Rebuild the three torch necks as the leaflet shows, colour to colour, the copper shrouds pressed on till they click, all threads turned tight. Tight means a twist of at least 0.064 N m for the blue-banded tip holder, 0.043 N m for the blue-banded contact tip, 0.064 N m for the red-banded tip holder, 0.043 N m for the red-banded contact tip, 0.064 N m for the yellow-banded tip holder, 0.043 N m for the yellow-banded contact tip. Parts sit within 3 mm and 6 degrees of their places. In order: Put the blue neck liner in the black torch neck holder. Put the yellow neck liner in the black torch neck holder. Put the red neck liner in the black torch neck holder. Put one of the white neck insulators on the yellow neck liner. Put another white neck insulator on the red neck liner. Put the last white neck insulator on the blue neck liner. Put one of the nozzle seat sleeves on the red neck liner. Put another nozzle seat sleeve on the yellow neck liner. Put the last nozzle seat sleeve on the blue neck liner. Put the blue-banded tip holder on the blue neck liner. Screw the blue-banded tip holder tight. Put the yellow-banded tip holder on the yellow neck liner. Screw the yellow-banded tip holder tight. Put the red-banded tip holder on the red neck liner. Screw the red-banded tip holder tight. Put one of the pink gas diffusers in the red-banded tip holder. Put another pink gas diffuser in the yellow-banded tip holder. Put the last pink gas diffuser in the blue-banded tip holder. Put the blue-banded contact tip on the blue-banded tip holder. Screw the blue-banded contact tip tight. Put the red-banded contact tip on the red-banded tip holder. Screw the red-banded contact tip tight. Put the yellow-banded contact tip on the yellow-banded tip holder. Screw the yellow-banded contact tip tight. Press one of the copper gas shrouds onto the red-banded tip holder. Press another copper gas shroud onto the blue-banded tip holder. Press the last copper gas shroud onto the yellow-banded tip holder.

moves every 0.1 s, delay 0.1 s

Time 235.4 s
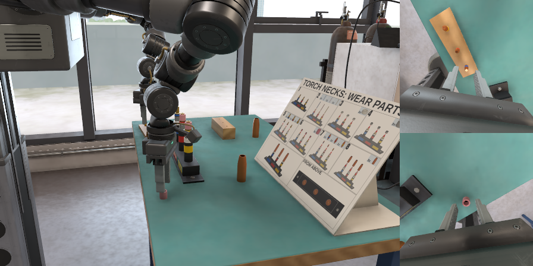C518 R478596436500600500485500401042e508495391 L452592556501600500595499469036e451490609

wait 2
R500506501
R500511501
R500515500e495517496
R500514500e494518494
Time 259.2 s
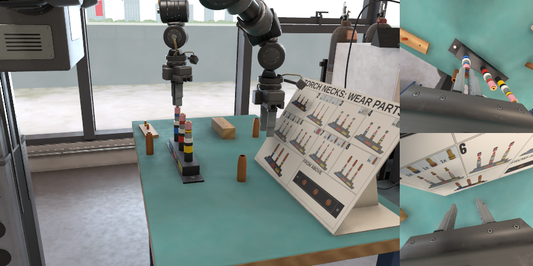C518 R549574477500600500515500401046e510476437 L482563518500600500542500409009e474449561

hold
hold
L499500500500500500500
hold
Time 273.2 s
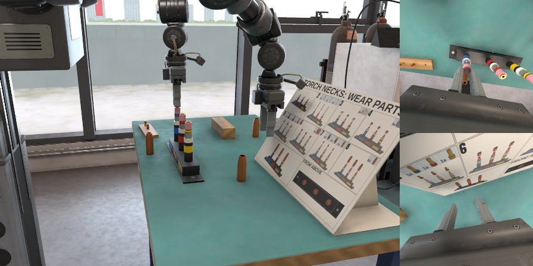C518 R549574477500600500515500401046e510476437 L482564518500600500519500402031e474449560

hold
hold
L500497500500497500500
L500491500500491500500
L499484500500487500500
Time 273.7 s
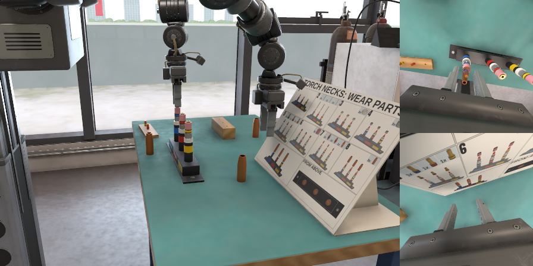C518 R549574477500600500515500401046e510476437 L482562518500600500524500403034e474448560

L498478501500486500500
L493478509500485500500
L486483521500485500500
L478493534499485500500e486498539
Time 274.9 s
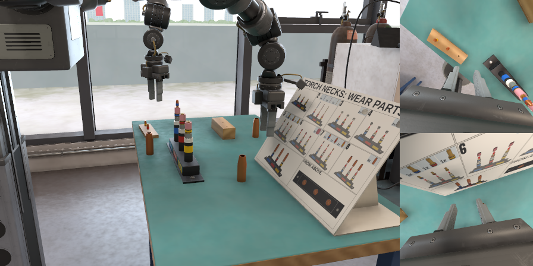C518 R549574477500600500515500401046e510476437 L457570556500600500575500433034e452469608

Re500501500 L477542533500485500500e463547535
L482539525500485500500e466543526
L487535517500485500500e474536516
L493527510501488500500e485526509
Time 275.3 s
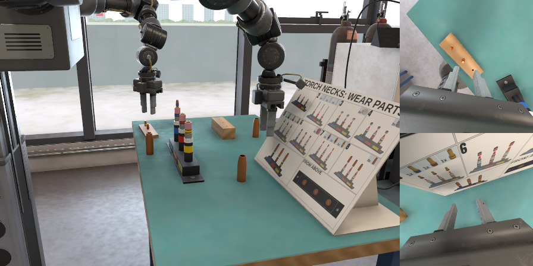C518 R549574477500600500515500401046e510476436 L449586567500600500587500450034e439486619

L497519504
L500511500500498499500
hold
hold
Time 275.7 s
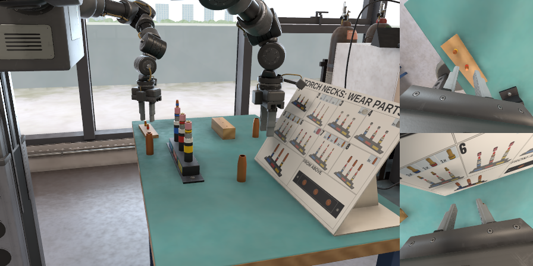C518 R549574477500600500515500401046e510476436 L448592568500600500589500455034e437491620

hold
hold
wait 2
L500506500
L500513500
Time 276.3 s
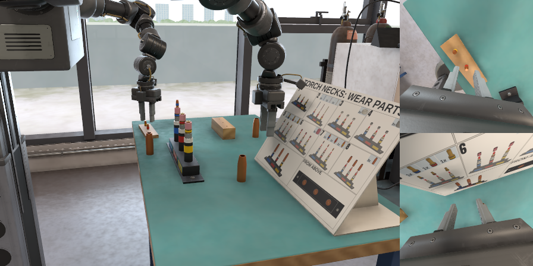C518 R549574477500600500515500401046e510476437 L448592568500600500589500455034e437491620

L500517499
L500516499
L500513500
L500508500
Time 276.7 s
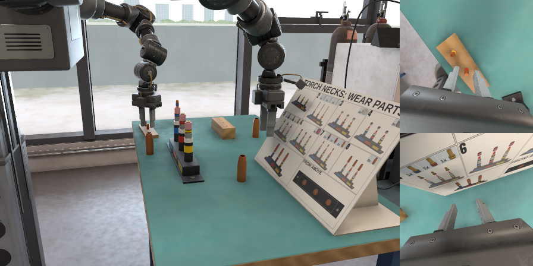C518 R549574477500600500515500401046e510476437 L448598568500600500589500455034e437496619

L500504500
hold
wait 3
L500500500500500500473
hold
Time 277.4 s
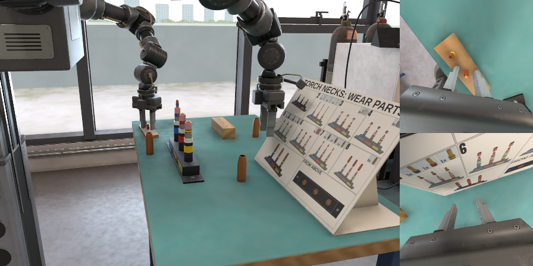C518 R549574477500600500515500401046e510476437 L448600568500600500589500455034e437497619

hold
hold
hold
hold
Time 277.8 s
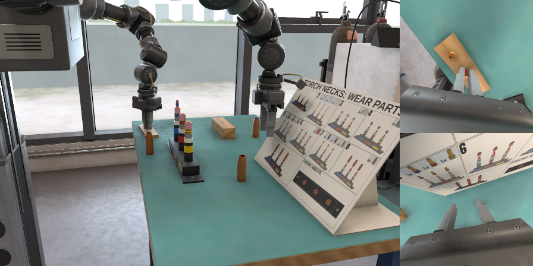C518 R549574477500600500515500401046e510476437 L448600568500600500589500455009e437497619

L499497500
L499491500
L501483497500497500500
L504476491500491500500
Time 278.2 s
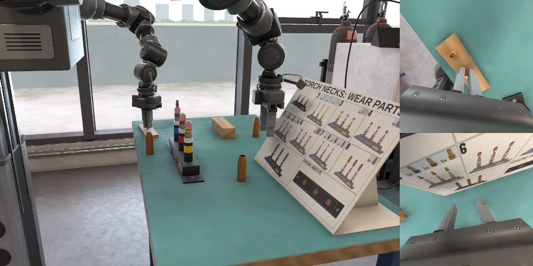C518 R549574477500600500515500401046e510476437 L448596568500600500590500456009e437495619

L510469482500487500500
L515465473500484500500e534474478
L519462465500483500500
L521462461500482501500
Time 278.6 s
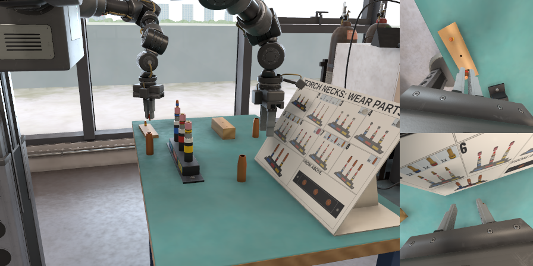C518 R549574477500600500515500401046e510476436 L454583558501600500597499475009e448485612

L521463460500482501500
L521464460500482501500
L521464459500482500500
L522465458500482500500
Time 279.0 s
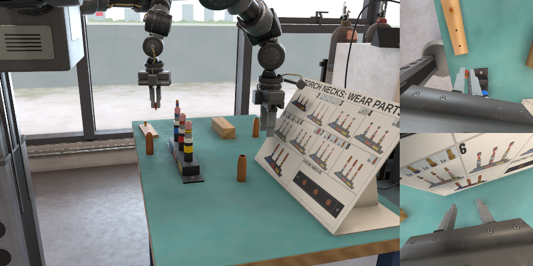C518 R549574477500600500515500401046e510476436 L462569543500600500600500499009e462473597

L522467458500482500500e523467458
L522468457500482500500
L524470456500482500500
L524474454500482500500
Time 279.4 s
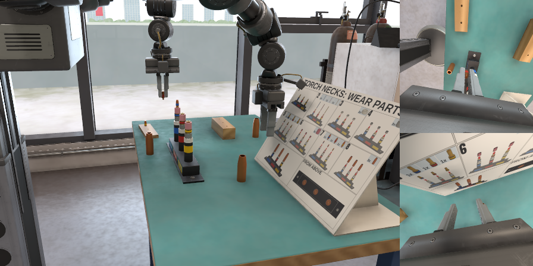C518 R549574477500600500515500401046e510476437 L471556526500600500597500524009e471461580

L526481452500482500500
L526491450500482500500e514488450
L525500452500482500500e512490450
L523508456499482500500e510499454
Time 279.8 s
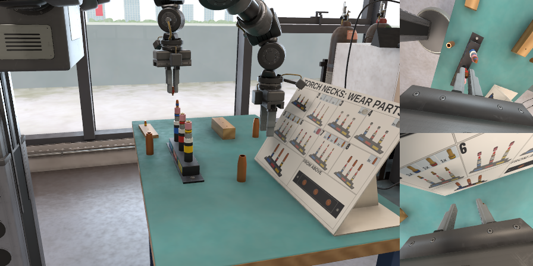C518 R549574477500600500515500401046e510476437 L481552507499600501588500547009e476456561

L518514465499483499500e509511465
L512518478500485499500
L506518489500489500500
L503515496499494500500
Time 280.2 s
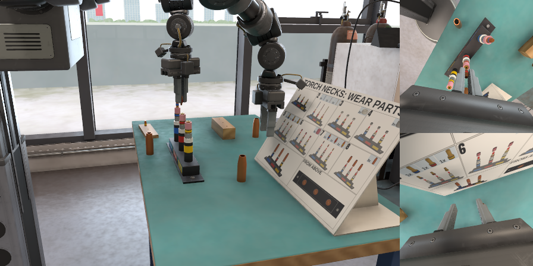C518 R549574477500600500515500401046e510476437 L487558496499600501577500564009e479461550

L501510499499487499500
L500504500500468499500
L499501500500451500500
L500500500500445500500e500501501
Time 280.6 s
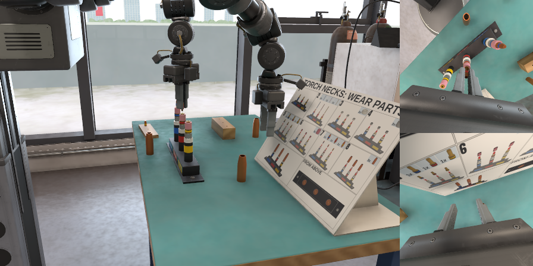C518 R549574477500600500515500401046e510476437 L487560496500600500547500588009e480466551

L500500501500444500500e499496498
L500500501500444500500
L499499499500444500500e500501500
L500499500500444500500e500498499
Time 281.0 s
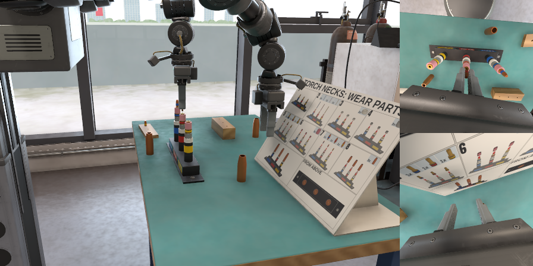C518 R549574477500600500515500401046e510476436 L487560496500600500473500596009e480466551

L500500500500444500500
L500500500500444500500e501505503
L500500500500444500500e500499500
L500500500500444500500e500497499
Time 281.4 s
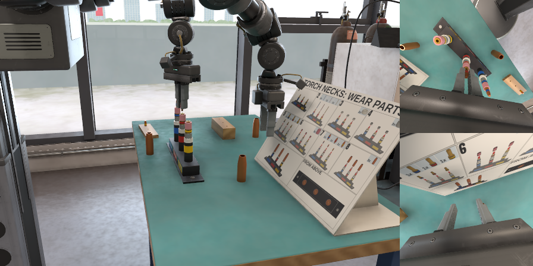C518 R549574477500600500515500401046e510476437 L487560496500600500414500551009e480466551

L499500500500443500500e500501499
L499500500500443500500e499495497
L500500500500443500500
L500499500500444500500
